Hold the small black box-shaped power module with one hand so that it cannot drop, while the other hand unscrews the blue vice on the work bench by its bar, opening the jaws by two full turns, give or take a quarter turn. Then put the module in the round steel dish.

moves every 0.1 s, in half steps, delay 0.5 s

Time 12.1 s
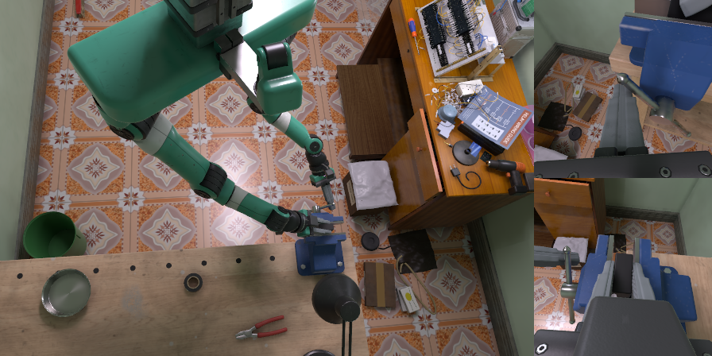C569 R583844336578563506508500400021e483780353 L591860358537557427411500455000e523794428

L417582497519528506500
L445604500523518508500
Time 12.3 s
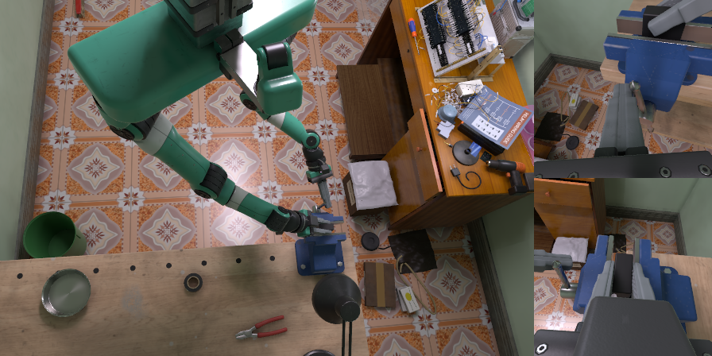C569 R583844336578563506508500400021e483780353 L584853357532554423408500462000e517794431

L474612502523508506500
L509610505523496506500
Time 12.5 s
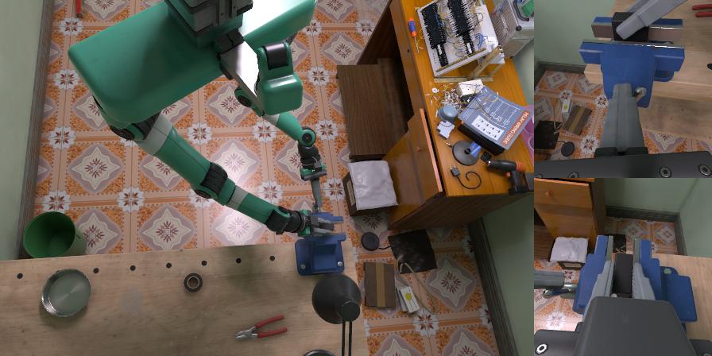C569 R583844336578563506508500400021e483780353 L576852357525555420404501471000e513794434

L537602508520486504500
L561584512515478505500
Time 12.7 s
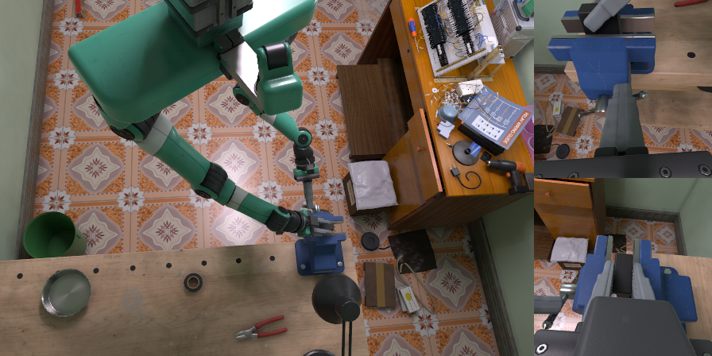C569 R583844336578563506507500400021e483780353 L568856356517558420402501480000e512793435

L580562512509470503500
L590536513506468502500
